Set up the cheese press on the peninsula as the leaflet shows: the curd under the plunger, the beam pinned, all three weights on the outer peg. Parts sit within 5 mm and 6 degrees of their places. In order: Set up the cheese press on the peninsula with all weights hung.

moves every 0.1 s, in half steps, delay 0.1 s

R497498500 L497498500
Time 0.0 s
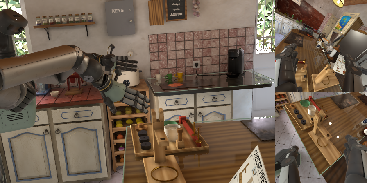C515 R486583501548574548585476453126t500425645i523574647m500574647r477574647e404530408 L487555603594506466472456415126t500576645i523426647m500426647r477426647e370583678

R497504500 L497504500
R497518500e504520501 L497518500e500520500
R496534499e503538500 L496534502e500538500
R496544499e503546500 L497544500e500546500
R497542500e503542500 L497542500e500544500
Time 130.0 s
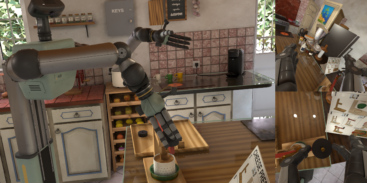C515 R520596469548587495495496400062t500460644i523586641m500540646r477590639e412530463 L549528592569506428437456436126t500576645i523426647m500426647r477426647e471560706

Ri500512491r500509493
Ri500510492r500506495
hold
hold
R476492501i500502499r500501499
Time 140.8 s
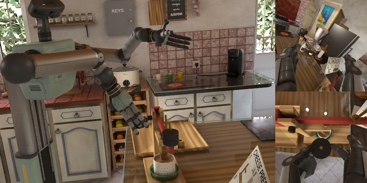C515 R494601510551586503513496401046t500467645i523577645m500531646r477578645e402532459 L549528592569506428437456436126t500576645i523426647m500426647r477426647e472560706

R528450412500512500500
R529450410500512500500
R530450411498512499500e500482503
R529450413498512499500e506480505
R531452414498512499500e512482507
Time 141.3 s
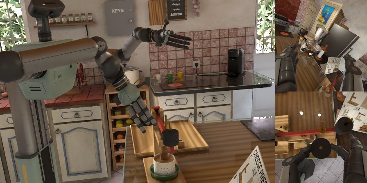C515 R503589485551586498502496400046t500467645i523577645m500531646r477578645e399528458 L549528592569506428437456436126t500576645i523426647m500426647r477426647e471560706

R528458425500510500500
R520468447500508500500
R510478469
hold
R497494500
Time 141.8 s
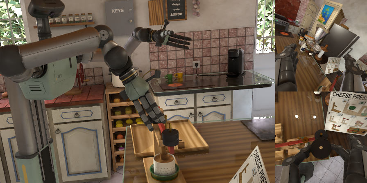C515 R509581468550587495495497400046t500467645i523577645m500531646r477578645e401526459 L549528592569506428437456436126t500576645i523426647m500426647r477426647e471560706

R496496502498502499500
hold
R497496503
R509496502
R526498500
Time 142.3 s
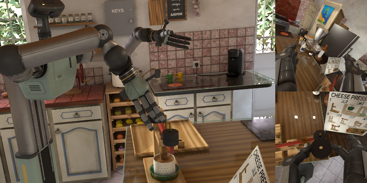C515 R509581468550586494494496400046t500467645i523577645m500531646r477578645e401526460 L549528592569506428437456436126t500576645i523426647m500426647r477426647e471560706

R540500501
R548502501500500503500
R540504501
R519508502
R502510501
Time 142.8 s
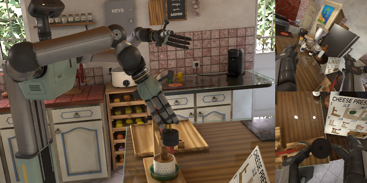C515 R520583468549587494495496400046t500467645i523577645m500531646r477578645e411525464 L549529592569507428437456436126t500576645i523426647m500426647r477426647e471560706

R494508501
R494512501501500498500
R497520503
R498524506
R498524506
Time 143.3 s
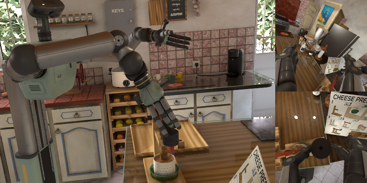C515 R520588468549587494494497400046t500467645i523577645m500531646r477578645e411528463 L548528592569506428437456436126t500576645i523426647m500426647r477426647e471560706

R497518503t500512497m500481495
Rt500499500m500499500
R495498503m500501500
hold
Rt500499500
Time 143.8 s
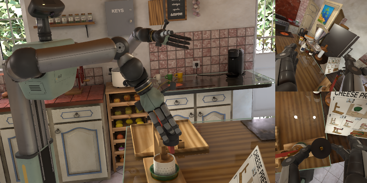C515 R520592468549587494494497400050t500466645i523577645m500533647r477578645e411529463 L548528592569506428437456436126t500576645i523426647m500426647r477426647e471560706

Rm500499500
Rt500495500i500502499m500504500r500502499
Rt500492500i500513493m500508500r500513493
Rt500492500i500519489m500510499r500514492
Ri500519488m500506500r500514492
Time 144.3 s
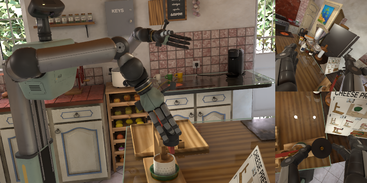C515 R520592469549587494494497400060t500461645i523584642m500539647r477585642e411529463 L549528592569506428437456436126t500576645i523426647m500426647r477426647e471560706

Ri500513491m500502500r500512491
Ri500507494r500510492
Ri500504496r500507494
Ri500503497r500505496
hold
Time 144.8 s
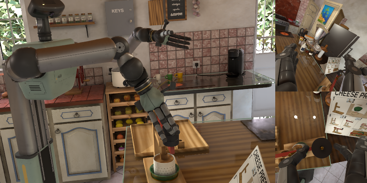C515 R520592468549587494494497400068t500457645i523599633m500542646r477601631e411529463 L549528592569506428437456436126t500576645i523426647m500426647r477426647e471560706

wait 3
R497498503
Ri500504496
hold
hold
R477490502
R453482503t500499500m500501500
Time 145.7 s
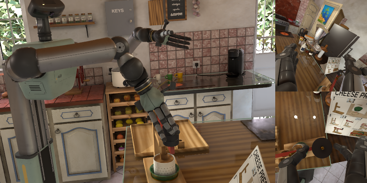C515 R519591469549587494494497400068t500457645i523599632m500542646r477603629e409529462 L549528593569506428437456436126t500576645i523426647m500426647r477426647e471560706

R428476503
R413472506t500498500
R419476514t500496500m500503500
R434482521t500498500m500501500e458496489
R447486524t500495500m500504500
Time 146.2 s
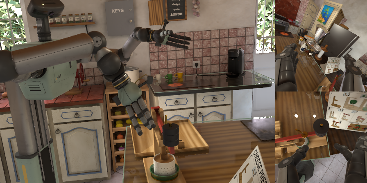C515 R499585471550586494494497400072t500454645i523599632m500544647r477603629e393529457 L548528592569506428437456436126t500576645i523426647m500426647r477426647e471560706

R454490525t500498500m500501500
R454492525t500495500m500504500
R451488525t500499500m500501500
R453488523t500496500m500505500
R456488523t500499500m500501500
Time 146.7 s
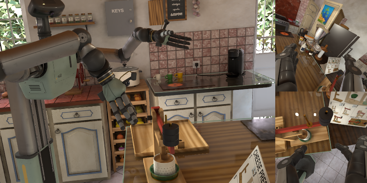C515 R487583478550587494494497400079t500451645i523599632m500547647r477603629e384530455 L549528592569506428437456436126t500576645i523426647m500426647r477426647e471560706

R465492518t500496500m500504500
R476494514t500493500m500506500
R488496508m500507500
hold
R499498502m500502500
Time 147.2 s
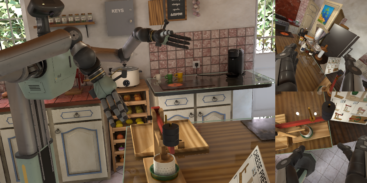C515 R482582481549587495494497400093t500444645i523599632m500555647r477603629e381531454 L549528592569506428437456436126t500576645i523426647m500426647r477426647e471560706

hold
hold
hold
hold
hold
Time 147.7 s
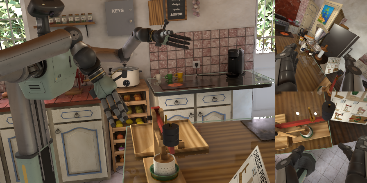C515 R481582481549587495494497400094t500443645i523599632m500555647r477603629e381531454 L548528592569506428437456436126t500576645i523426647m500426647r477426647e471560706

hold
hold
hold
hold
hold
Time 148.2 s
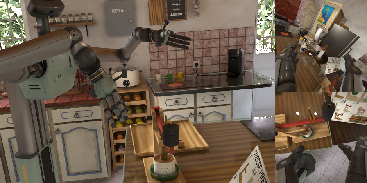C515 R482582481549587495494497400094t500443645i523599632m500555647r477603629e381531454 L549528592569506428437456436126t500576645i523426647m500426647r477426647e471560706

done
